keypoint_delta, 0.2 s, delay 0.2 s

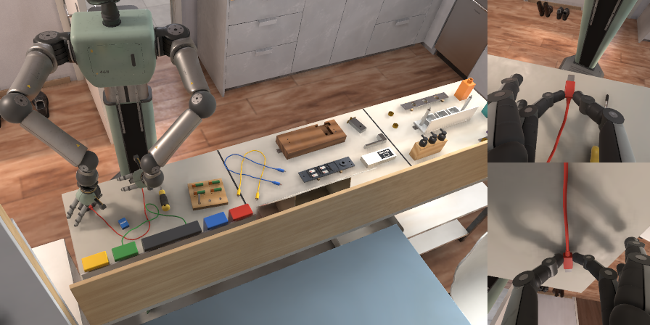R -508 1535 986, -16 98 7, -60 -4 -80, 11, tips 0 -16 144, 23 89 140, 0 12 146, -23 85 141. L -328 1497 1117, -39 74 55, 84 4 55, 10, tips 0 15 144, 23 -77 145, 0 -13 146, -23 -77 146. Base. Camera 1558, 6 77 63, 100 -7 0

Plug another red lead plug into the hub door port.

R504455468500501482507500506t500516493i500492504m500476488r500495503 L515456467495512477509507494t500486494i500500501m500523489r500500500 B500500500
